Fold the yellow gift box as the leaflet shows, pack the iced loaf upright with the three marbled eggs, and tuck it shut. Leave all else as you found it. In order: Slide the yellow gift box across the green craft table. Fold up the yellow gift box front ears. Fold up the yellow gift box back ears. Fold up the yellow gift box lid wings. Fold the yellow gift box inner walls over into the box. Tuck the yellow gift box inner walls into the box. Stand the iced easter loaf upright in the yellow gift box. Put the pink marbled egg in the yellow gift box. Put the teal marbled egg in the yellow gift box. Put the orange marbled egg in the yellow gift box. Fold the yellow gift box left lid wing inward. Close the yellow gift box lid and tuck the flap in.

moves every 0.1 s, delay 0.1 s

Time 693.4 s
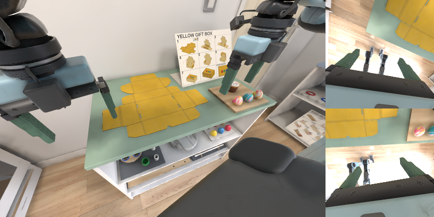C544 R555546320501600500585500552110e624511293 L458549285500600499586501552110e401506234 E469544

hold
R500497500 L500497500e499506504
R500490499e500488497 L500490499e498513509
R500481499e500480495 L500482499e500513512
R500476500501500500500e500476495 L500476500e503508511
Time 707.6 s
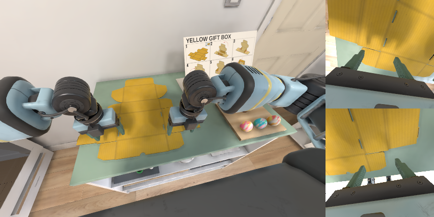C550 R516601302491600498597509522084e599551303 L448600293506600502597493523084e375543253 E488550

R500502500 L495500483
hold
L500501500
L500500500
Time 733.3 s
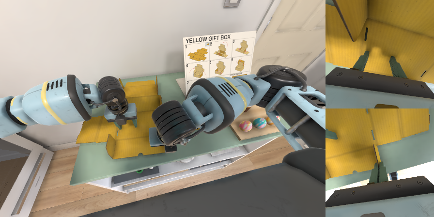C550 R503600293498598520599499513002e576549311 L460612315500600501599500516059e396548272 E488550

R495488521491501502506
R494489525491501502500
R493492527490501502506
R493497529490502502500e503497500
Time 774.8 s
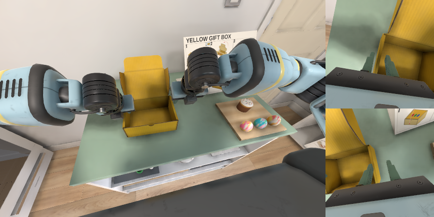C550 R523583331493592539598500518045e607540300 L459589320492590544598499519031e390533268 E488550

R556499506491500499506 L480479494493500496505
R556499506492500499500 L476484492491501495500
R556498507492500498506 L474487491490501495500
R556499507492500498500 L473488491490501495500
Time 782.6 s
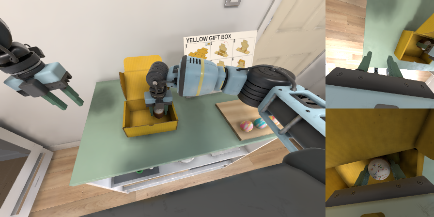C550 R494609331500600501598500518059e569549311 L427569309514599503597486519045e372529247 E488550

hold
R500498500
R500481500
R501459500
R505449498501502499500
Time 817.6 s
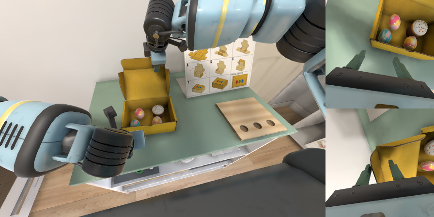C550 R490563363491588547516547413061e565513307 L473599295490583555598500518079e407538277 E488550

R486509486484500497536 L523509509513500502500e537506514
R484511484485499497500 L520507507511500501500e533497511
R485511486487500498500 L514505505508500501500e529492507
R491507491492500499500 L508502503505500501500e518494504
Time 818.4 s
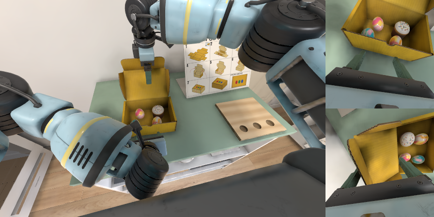C550 R482568356496598518518519403104e552518308 L484604299487569571598500519079e423538283 E488550

hold
R501507499496502499500 L496500503500502500500
R501512497492503498500 L493500507500504500500
R501508493493502498500 L494500509
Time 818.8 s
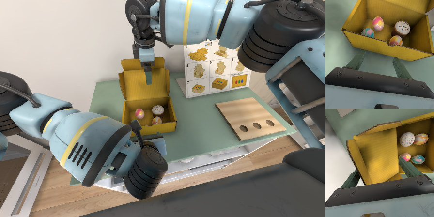C550 R483571355497599514516515402104e550520308 L483604300488569571599500517079e420537282 E488550

R501499489497501500500 L497500508
R503494484497501500500 L500499504
R504491480496500499500
R504489471495500499500
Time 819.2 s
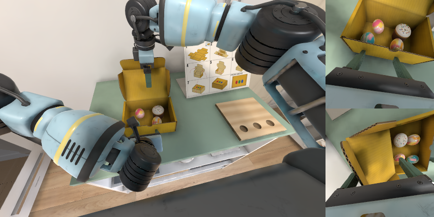C550 R483570350499600508515509401104e553518308 L482604302489569571599500515079e418536282 E488550

R505487462493500499500
R506487457491500499500 L500500501
R506487455489500499500
R506491458486500498500
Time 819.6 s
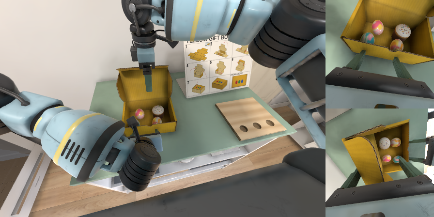C550 R486564333500600498515498401104e559515307 L482604302489569571599500515079e418536282 E488550

R506496464485500497500e503500500
R505501467483500497500e502505501
R504504470482500498494e500510503
R503508477488499499500
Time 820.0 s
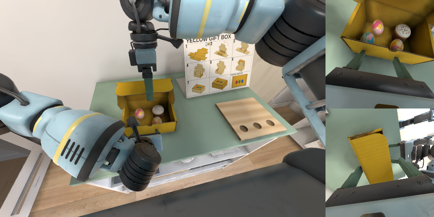C550 R489562317504597475514474404104e561516308 L482603302489569571599500515079e418536282 E488550

R502511486497500500468
R500513496506500501500
R499513503511500501500
R499508503508500501500
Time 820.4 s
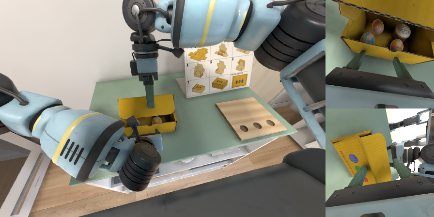C550 R489567312504597474515474405070e563517308 L482603302489569571599500515079e418536282 E488550

R500503502
hold
hold
hold
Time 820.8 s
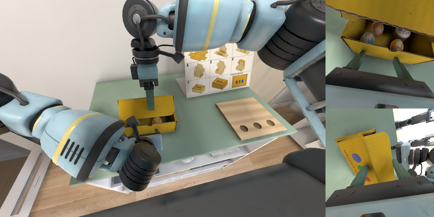C550 R489569313503598479515479403070e564517308 L482603302489569571599500515079e418536282 E488550

hold
hold
hold
R500505500512500502496 L483496491492500499500
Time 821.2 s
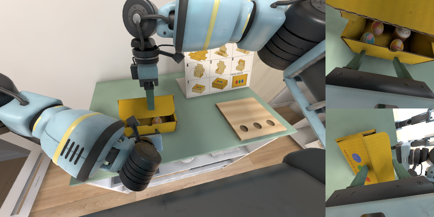C550 R489569313503598479515479403070e564517308 L482603302489569571599500515079e418536282 E488550

R500510500523499503491 L466492482484499498500
R499510498527499504500 L459489479482499497500
R499511499529500504493 L459488482482500497500
R501514500534501504500 L459487487483500497500
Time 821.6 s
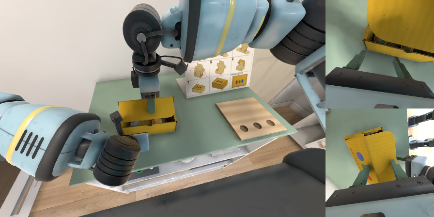C550 R489572313498599513516513402055e568511306 L468600295491584554599500516079e396529271 E488550

R501517501539501505494 L458487491485500498500
R501515501539500506500 L457486494486500498500e458487458
R500512501535500506500 L457484496487499498500
R499510500523500504500 L458484497487499498500
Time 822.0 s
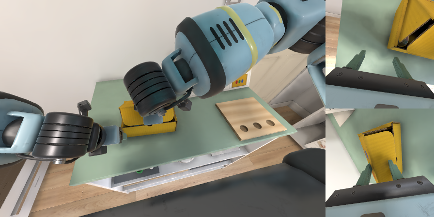C550 R489579313490576564513565425048e560506304 L449593291495594534599500516079e377524253 E488550

R499509498512500502500 L458485496487500498500
R500509497506500501500 L457485496486500499500
R501509496502500500504e491503500 L461486496487500499500
R502510494490500498500e506501501 L477491498493500499500
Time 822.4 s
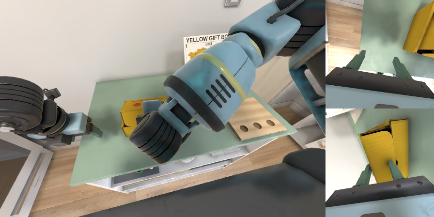C550 R489582312487562577510578438051e553508304 L431586290498599514599500517079e367524238 E488550

R501509492478500497500e521502503 L492497499498500500500
R501510490473500496500
R501508491475500497504
R500506493481500498500
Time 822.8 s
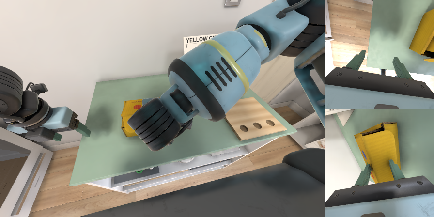C550 R490585309491582557513557419056e561509305 L427585289498599510599500516079e366524236 E488550

R500509494487500499500 L500500500
R500512495491500499500
R500512497493500499500
R500511498493500499500
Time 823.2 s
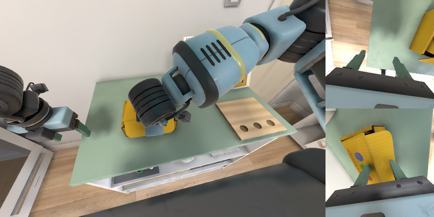C550 R490589306494591540514541410056e563514307 L427585289498599511599500516079e367524236 E488550

R500509499492499499497
R500509500491500499500
R500509500491500499500e502507502
R500507500
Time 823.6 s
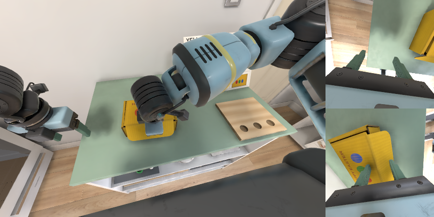C550 R490593306495596529515530406053e565517308 L427585289498599511599500516079e367524236 E488550

hold
hold
hold
hold
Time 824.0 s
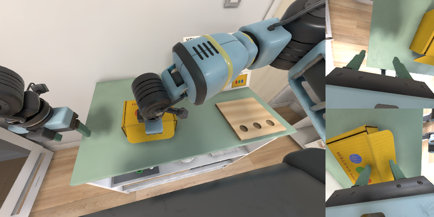C550 R490593306495596527515528405053e565517308 L427585289498599511599500516079e367524236 E488550

hold
R500499500497500499512 L507501509496488495503
R500492500496500499519 L515501517492475490504e508499517
R499484503494500500500 L518501520491470488500e510498518
R499480503492500499500 L519501519492470488500e509501516
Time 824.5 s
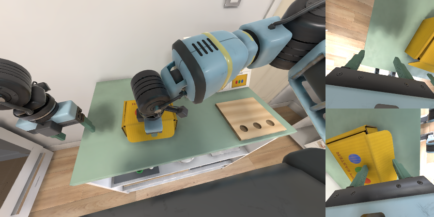C550 R490591306496597524515524404072e566516308 L431585294506600503591493540083e370524242 E488550

R499479504489500498500 L519501519492470488500e508505515
R499479505487500498500 L518501520492470487503e508503513
R499481506486500498500 L518501521492470487500e506504510
R499481507486500498500 L519499520492471488500
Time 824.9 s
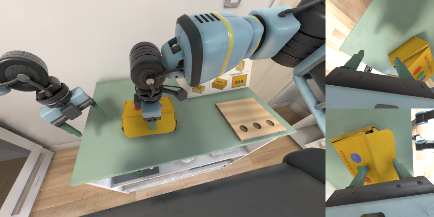C550 R490581308499600506515506401072e567515307 L440585302524597498561487578086e373525248 E488550

R499481508487500499500 L519499520492470488500
R499482509487500499500 L518500521492470488503
R498485509489500498500 L518500522492470488500
R498488508490500498500 L519502522492471488500
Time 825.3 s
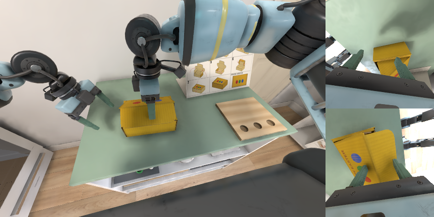C550 R489573311502599486515486402072e565517308 L448585312542591501518491598089e376528252 E488550

R499490507492500499500 L520511518494476490500e506506509
R500492506494500499500 L520519514496483493500e508508511
R500494504496500499500 L514520508498491496500e505509507
R499496503496500499500 L506518503e503509505
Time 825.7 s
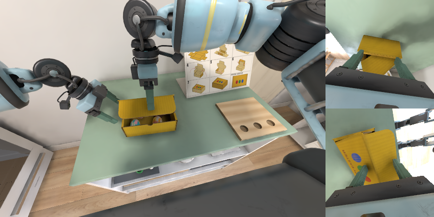C550 R489569314504597475515474404072e562517308 L457591319552585508485500599089e378532256 E488550

R499497502e497499500 L502510501e500504503
L499508499e500502500
hold
hold
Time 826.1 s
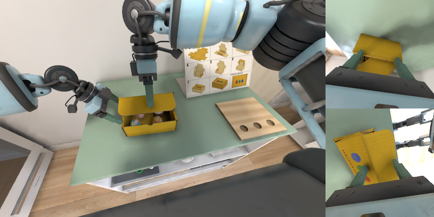C550 R489569315504596472515472405072e561518308 L458594320553584508484501599089e379534257 E488550

hold
hold
R500504500511500502495
R501508500522500504491
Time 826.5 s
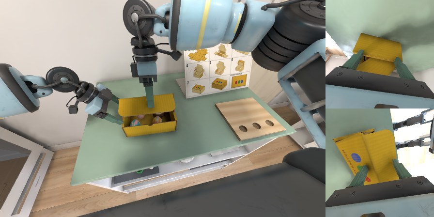C550 R489569315504597474514474405071e562517308 L458594320554584508484501599089e379534257 E488550

R501508500525500504500
R500508501525500503494
R500510501527500504500
R500512501530500504495
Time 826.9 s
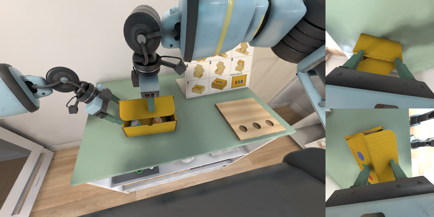C550 R489573315498599513516513402057e568510306 L458594320554584508484501599089e379534257 E488550

R500514501533500504500
R500514501533501505495
R500512502531501505500
R500509503528500504500
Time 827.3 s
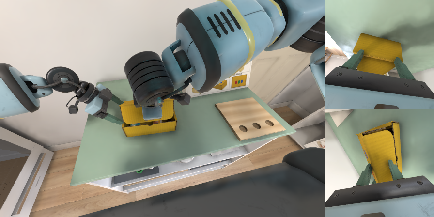C550 R489579315491581558513559420048e562506304 L458594320554584508484501599089e379534257 E488550

R500508502520500503500e475500497
R500508499512500502500e481503498
R500505500506500501500
hold
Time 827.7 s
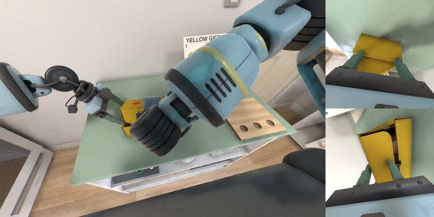C550 R489581314487562577510578439048e554506303 L458593320554584508484501599089e379533257 E488550

R500501501
hold
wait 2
R499503500501500500500
R499505499502500500503
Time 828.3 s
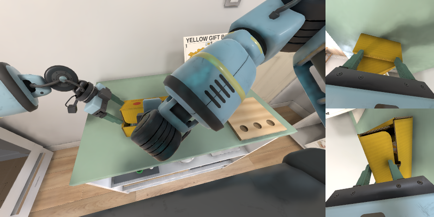C550 R489581314487561578510579440048e553506303 L457593320553584508484501599089e379533257 E488550

R500506498
R500506498497500500500
R501505496487500498500 L498505499
R501503494477500496505 L496501498
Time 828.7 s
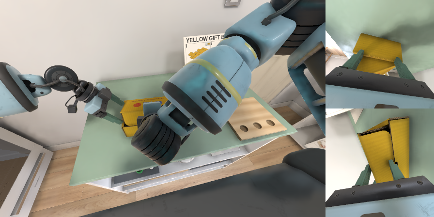C550 R489583313488567573511574434051e555507304 L457593320554584508484501599089e379533257 E488550

R501503493474499496500 L490493496
R500504492477499497500e519502502 L484482495
R500507492483500498500 L475474491
R500509494489500499500 L469471488
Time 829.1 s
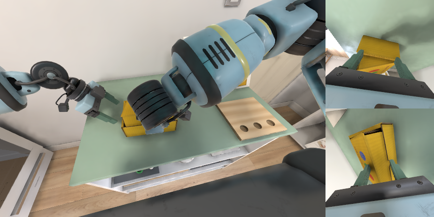C550 R490585309492588547514548413056e563508305 L450586317552585509484500599089e374531251 E488550

R500512496492500499500 L465472485e483489472
R500512497493500499500 L465474483
R500511498493500499500 L467477483
R500510499492500499497 L471482485
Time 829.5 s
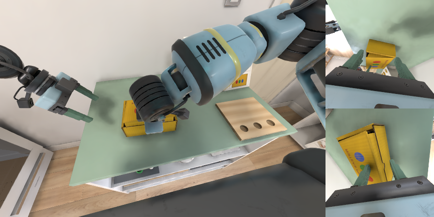C550 R490590308494593537515537408056e564512307 L435574310552585509484499599089e367527238 E488550

R500510500491500499500 L478488489
R501509500492500499500 L486494493
R500505500495500499500 L493497496
R500502500
